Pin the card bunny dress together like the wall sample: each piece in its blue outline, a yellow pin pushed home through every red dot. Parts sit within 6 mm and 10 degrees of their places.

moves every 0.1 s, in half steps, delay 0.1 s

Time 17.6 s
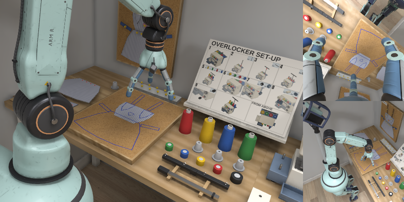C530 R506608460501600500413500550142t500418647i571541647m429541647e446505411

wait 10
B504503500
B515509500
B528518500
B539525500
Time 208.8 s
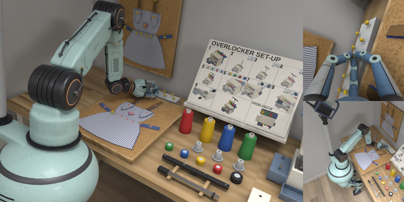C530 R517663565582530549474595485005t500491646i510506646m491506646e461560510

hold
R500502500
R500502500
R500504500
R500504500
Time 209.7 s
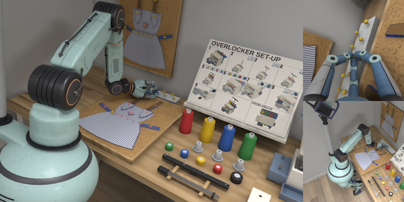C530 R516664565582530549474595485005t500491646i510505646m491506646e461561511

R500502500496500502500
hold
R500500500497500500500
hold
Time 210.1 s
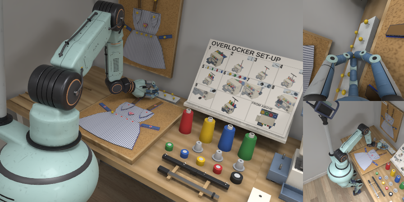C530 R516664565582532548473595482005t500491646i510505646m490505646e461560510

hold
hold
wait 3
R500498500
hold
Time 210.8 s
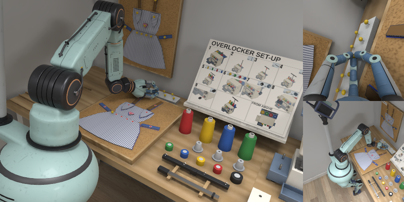C530 R516664565582532548473595482005t500491646i510506646m490505646e461560510

R499498502
R498498503
hold
R499500504
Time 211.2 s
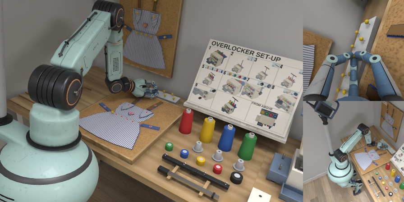C530 R516663566582532548473595482005t500491646i510506646m491506646e461560510

hold
R499500502
hold
hold
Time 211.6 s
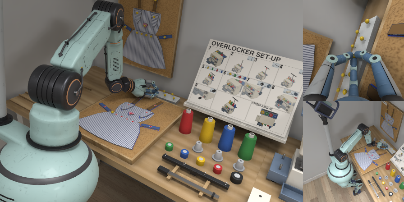C530 R516663566582532548473595482005t500491646i510505646m491506646e460560510

hold
R502500497
R503500492t500505498i491497496m508495496
R502498494t500502500i497499499m503499499
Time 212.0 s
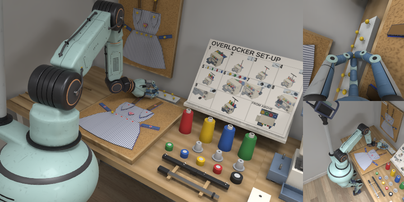C530 R516663565582532548473595482005t500491646i510506646m490505646e461560510

Rt500499500i501500500m499501500
Rt500497500i503501500m498502500
R500498500t500495499i505502499m496503499
R494494495t500491499i507504499m494504499
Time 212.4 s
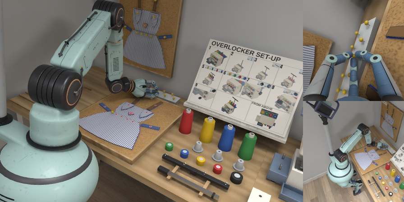C530 R517663565582532548473595482011t500488646i512507646m488507647e461559510

R485486491t500493500i504502500m495503500
R481470488
R481454488502500501500t500499501m499500501
R483448489507504508500
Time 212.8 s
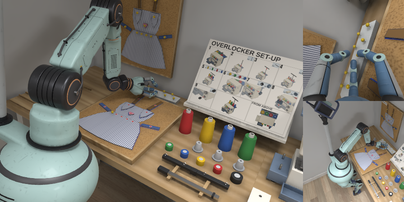C530 R513657563581532548473595482022t500481646i516509646m483510646e458553507

R488452493511506516500
R496470499514510521500
R502492501518512526500
R503502502518514529500
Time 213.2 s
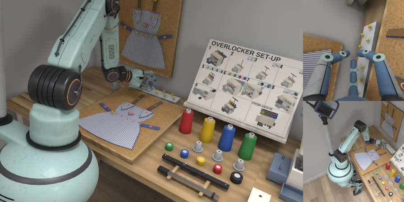C530 R511651562579540547458590494022t500481647i516509646m483509647e457544502

R504502501518514529500
R503502502518516529500
R503502502516516528500
R505500504516516528500
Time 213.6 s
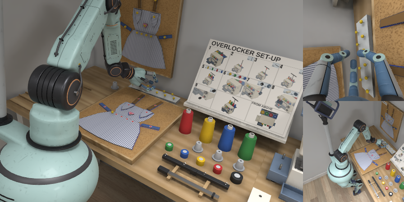C530 R512651562575550544440579512022t500481647i516509646m483509647e458541499

R506502502516518528500
R504502501516518528500
R503502502515518527500
R503502502515520527500
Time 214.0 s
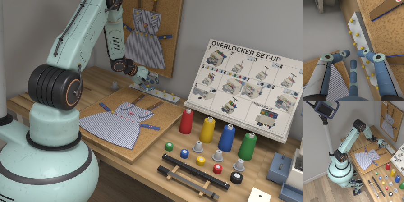C530 R513652563569560541428563529022t500481647i516509646m483509647e459538497

R503502502515520527500
R504502501513522525500
R504502501513522525500
R505502504513522525500
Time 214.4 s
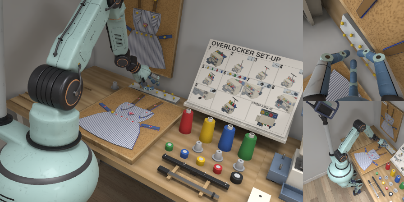C530 R513653563562569537424543548022t500481647i516509646m484509647e460536495

R504502501510524526500
R504502501510524526500
R503502502512524524500
R505502504510524523500
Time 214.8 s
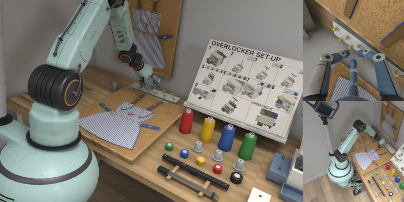C530 R514653564555577533427524564022t500481647i516509646m484509647e462536493

R503504502507526523500
R504504501507526523500
R503502502509528522500
R504502501509528522500
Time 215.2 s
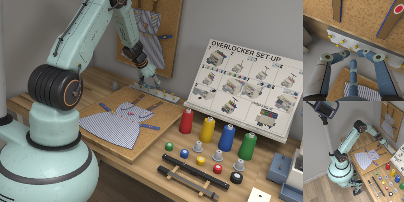C530 R515654564547584528439508579022t500481647i516509646m484509647e464536493

R503504502507528523500
R505504504506530522500
R506502502506530522500
R503502502504530521500
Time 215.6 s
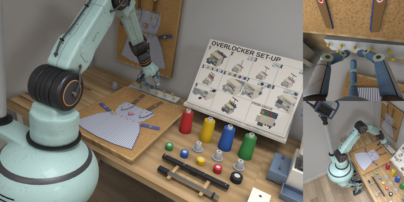C530 R516655564538590523458495590022t500481647i516509646m484509647e466538493

R503502502504530521500
R503504502504530521500
R504504501503530520500
R503502502501532518500
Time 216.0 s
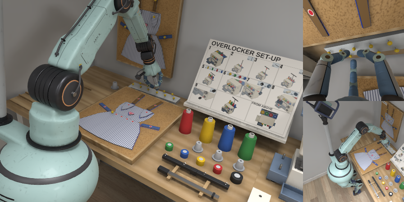C530 R516656565528594517480488597022t500481647i516509646m484509647e469540494

R503502502501532518500
R505504504501532518500
R505504504499532517500
R505502504497532518500
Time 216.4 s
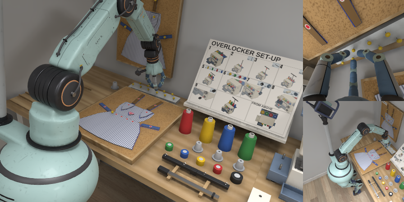C530 R517656565519598512507487599022t500481647i516509646m484509647e472544496

R503502502497532518500
R503502502498532516500
R506504502496532515500
R506504502496532515500
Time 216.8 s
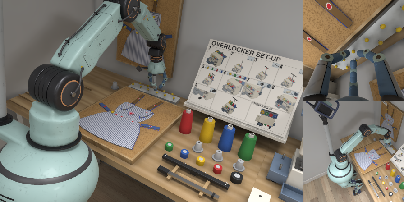C530 R518657566509599506532492595022t500481647i516509646m484509647e475549498

R503504502495532514500
R503502502494528511500
R503502502495520509500
R503502500498510506500
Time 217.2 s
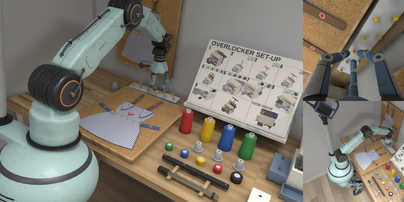C530 R518657566501600501551499586022t500481647i516509646m484509647e478554499

hold
R500500500
hold
hold
hold
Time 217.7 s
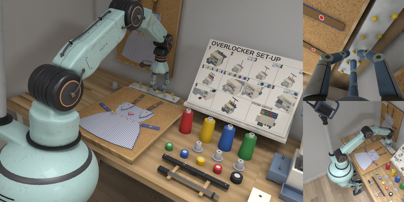C530 R518658566500600501552500586022t500481647i516509646m484509647e478555500

R500510500
R502522501
R503528500498500499500
R501526498
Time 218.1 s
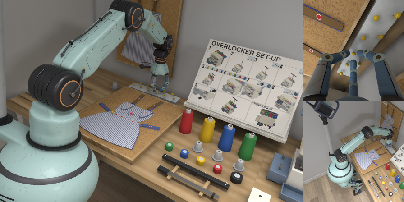C530 R518661566500600500552500586022t500481647i516509646m484509647e479557501

R500514500
hold
R500500500
Rt500506500i496498501m505497500
Ri496498501
